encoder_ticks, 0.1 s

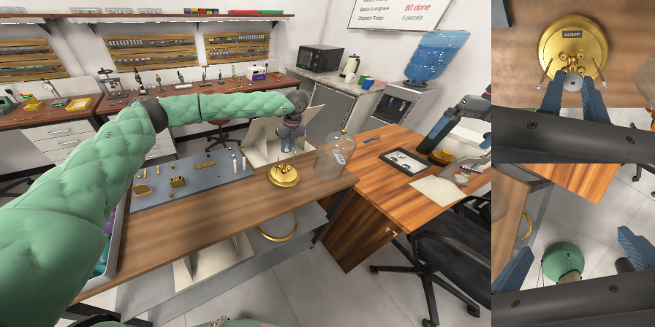R joints 97 85 -80 108 -85 105 -132, 618 -624 321, 1 0 -100, -40 -91 0, 110. L joints 89 15 -90 93 -91 90 -88, 753 -142 164, 0 0 -100, 24 -97 0, 23. Torso joints 686. Base. Head 4 41. Camera 147 -2 602, 75 5 -66, 7 -100 -1
3151,3017,1133,3280,1084,3241,542,110,3063,2216,1028,3104,1013,3071,1048,23,686,0,0,2048,2092,2514

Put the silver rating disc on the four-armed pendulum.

3151,3018,1133,3281,1084,3241,542,110,3048,2216,1019,3104,998,3056,1044,16,686,0,0,2048,2093,2514
